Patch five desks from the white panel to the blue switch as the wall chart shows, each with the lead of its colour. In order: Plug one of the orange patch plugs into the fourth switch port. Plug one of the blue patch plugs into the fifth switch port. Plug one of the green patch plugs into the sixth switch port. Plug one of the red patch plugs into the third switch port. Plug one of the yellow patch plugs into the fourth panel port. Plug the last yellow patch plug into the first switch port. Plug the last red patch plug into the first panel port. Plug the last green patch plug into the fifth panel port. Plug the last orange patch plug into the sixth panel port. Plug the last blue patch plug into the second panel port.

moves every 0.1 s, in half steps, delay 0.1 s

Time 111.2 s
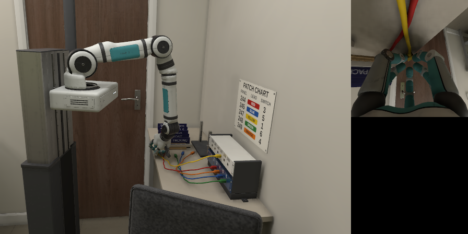C515 R478653625469574559420446526021t500480645i521495644m510514643r490514643l483495643e479506580

R496502498
Rt500501500i497499499m500499500r500499500l501500500
Rt500502499i496499498m499498499r501498499l503501499
Rt500503499i494499498m498497499r502497499l504501499
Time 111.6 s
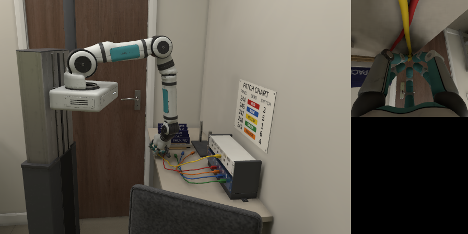C515 R478653624469574559420446526020t500480644i520496644m510513643r490514643l483494643e479506579

Ri493499497m498497498r502497498l504501498
Rt500503499r502497499
Rt500501500i496498499m500501501r500500501l499500501
Rt500499501i498497500m502503502r498503502l496499502
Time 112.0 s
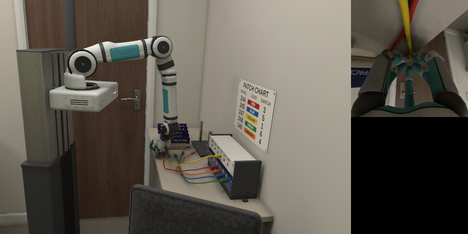C515 R478653624469574559420446526014t500481644i520497644m508511641r492511642l487496641e479506580

Rt500498501i499497500m503504503r497504502l495499503
R498496500t500497502i501496502m504505503r496505503l494498503
R496494500t500492502i505495502m506509503r494508503l491497503
R496494502t500496501i503496502m504505502r497505502l494498502
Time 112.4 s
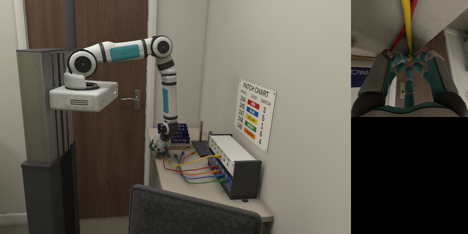C515 R478653625469574559420446526023t500480645i520496645m511515645r489515645l482494645e479506580

R496492502502498498500t500493502i507495502m504506502r496506502l493498502
R494492499505498494500t500496501i504497502m501502501r499502501l498499501
R492490499507498489500t500494501i506497501m503504501r497504501l495498501
R488490497512498483500t500499500i501500500m501501500r500501500l499500500
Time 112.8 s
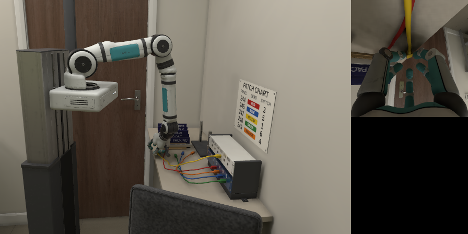C515 R477652625471574561418448524037t500472647i526491647m515521647r485521647l475492647e479505580

R484490496516498479500t500498500i502500500m502503500r498503500l496499500
R482494494518498476500t500501500i499501500m501501500r500501500l499500500
R485496492519496474500t500497500i503499500m503503500r497503500l496499500
R485498492519496472500t500494500i506498500m504506500r496505500l494498500
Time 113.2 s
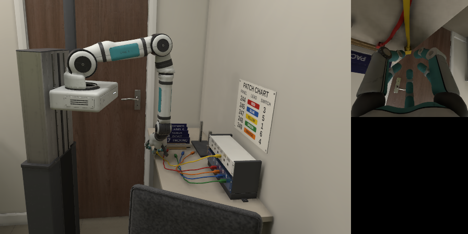C515 R475650625481570569410459517042t500471647i528491647m517523647r484523647l472491647e479504579

R487502493517498474500t500491500i509497500m506508500r494508500l491497500
R489506493514498477500t500491500i509497500m505508500r494508500l491497500
R492506495512498485500l494498500
Rr498503500
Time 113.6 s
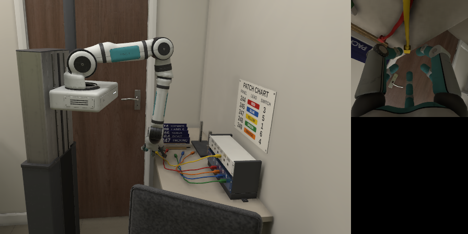C515 R473651624491565576404474511061t500461647i536488647m522531647r478531647l464488647e481508577

hold
R498498498
Rt500502500i499500500m499499500r501499500l501500500
R500500502498500502500
R499504506497502506500i498501500
R499506506497502506500t500502499i498501499m499499499r501499499l501500499
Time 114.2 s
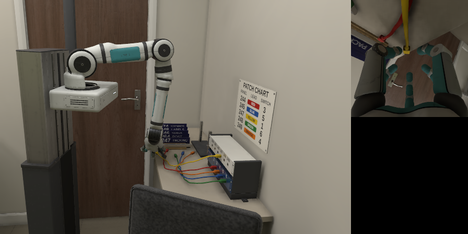C515 R473651624492564577404474511063t500461647i538488647m523532647r477532647l462488647e481509577

R500504502498502504500t500506498i493502498m496494498r504494498l507502498
R500502498t500503500i497501500m499498500r501498500l502501500
R500502496t500504500i496501500m498497500r502497500l503501500
R499502494t500503501i497501501m499498501r502498501l502501501
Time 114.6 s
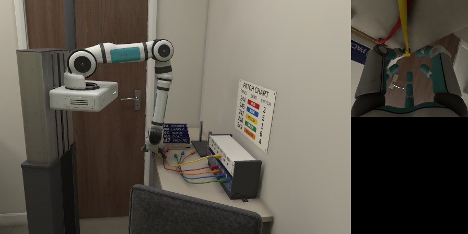C515 R473652625491565576405471513054t500465646i533489646m520528646r479528646l466489646e481510578

R499500494t500504500i496501500m498497500r502497500l504501500
Rm498497500r502497500
R498498496t500503499i496501499m498497499r502497499l503501499
Rt500506498i491503497m495493497r505493497l508503497
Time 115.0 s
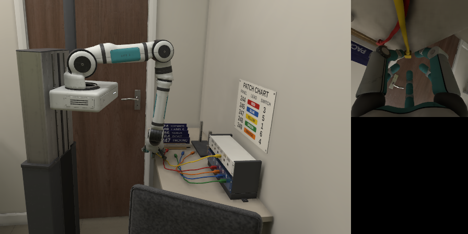C515 R473653624491565576405471513048t500469647i530490647m519526646r481526646l469490646e481511577

Rt500510496i486504494m492489495r508489495l513504495
Rt500498501i502499501m501501501r499501501l499500501
Rl496499503
Rt500495502i507497503m503504503r497504503l495498503
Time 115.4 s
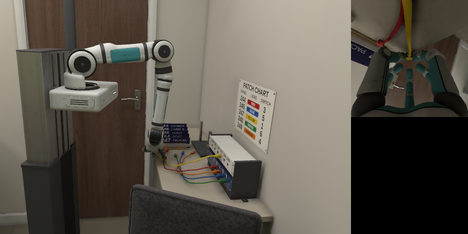C515 R473653624491565576405471513031t500475644i522494643m513519643r487519643l478493643e481511577

R498498496502498498500t500502500i498500500m499499500r501499500l501500500
R499500494502496496500t500507498i490503497m495492497r506493497l508503497
R501500494t500503500i498501500m499499500r501499500l502501500
R500498496i499500500m500499500r500499500
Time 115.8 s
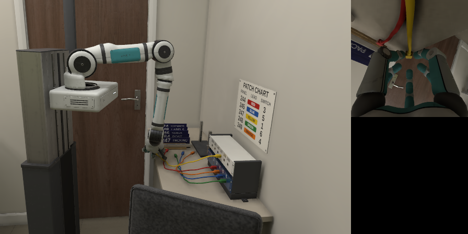C515 R473653623490564576405473511037t500473646i525492646m515521645r485521645l475492645e482511576

Rt500503498i496501498m497497498r502496498l504501498
R498498498t500510496i488503494m492490495r507489495l512504494
Rt500507497i490502496m494492496r506492496l510503496
Rt500503499i495500498m498497499r502497499l504501499
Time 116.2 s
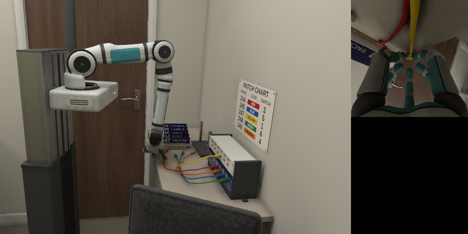C515 R474653623490564576404473511027t500476644i521494644m512517643r488517643l480494643e482511576

hold
Rt500503499i495498499m500500501r500500501l500500501
Rt500504499m499499500r501499500l501500500
hold
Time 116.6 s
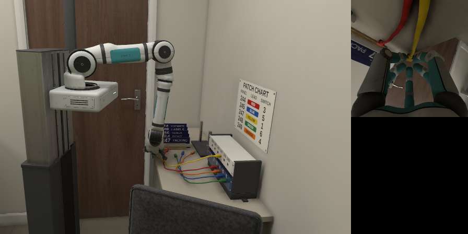C515 R474653623490564576404473511021t500478644i519497643m510514642r490513642l484495642e482511576

Rt500505498i493499498m499498499r502498499l502501499
Rt500506498m499498499r502498499l503501499
Ri492499497m498497499
hold
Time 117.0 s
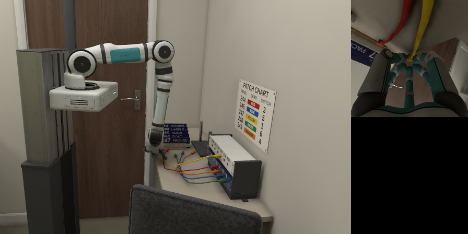C515 R474653623490564576404473511017t500479644i518499643m508512642r492511642l486495642e482511576

Rt500506498i492498497m498498499r501498499l502501499
Ri491497497m498498499r502498499l503501499
R498490498t500507497i491497497m498498499r502497499
R500468496500502500500i490497497m498497499r502497499l503501499
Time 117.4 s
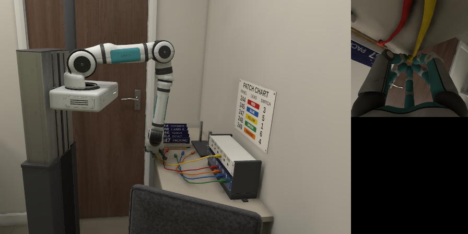C515 R474653623490564576404473511013t500481645i517500643m507510641r493510641l488496641e482511576

R505446492500510500500t500507497i490497496r502497499l503501499
R515436487498522502500
R524440480498532502500i489497495m498497498r502497498
R533454475498536504500t500507496l503502498
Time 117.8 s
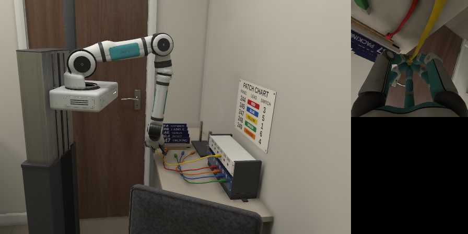C515 R476644622496565576406472519011t500481645i517501643m506509641r493509641l490496641e480501574

R537466472498536504500t500508496i488497495m497496498r503496498
R541474470498538504500t500509495i487498494m497495497r504496497l504503497
R541480468498538504500t500509496l504503498
R542484466498538504500
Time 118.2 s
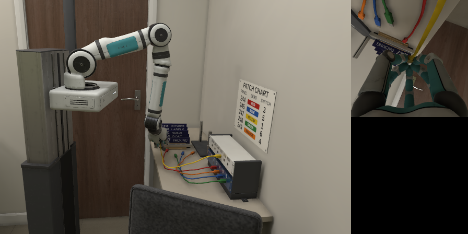C515 R484636616515567573415471544009t500482645i517502643m506508641r493508641l491495640e478493571

R542488464498538504500
R540490462498538504500
R540494462498538504500
R540496460498538504500
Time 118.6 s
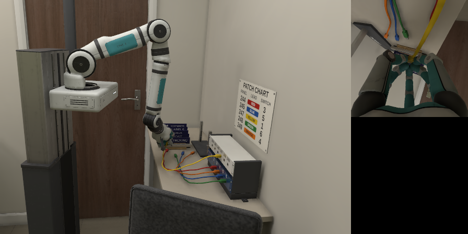C515 R494634609532569565432469566009t500482645i517502643m506508641r494508641l492496640e477489568

R538498460498538504500
R538500460500538504500
R538500460499536506500
R540500460499536506500
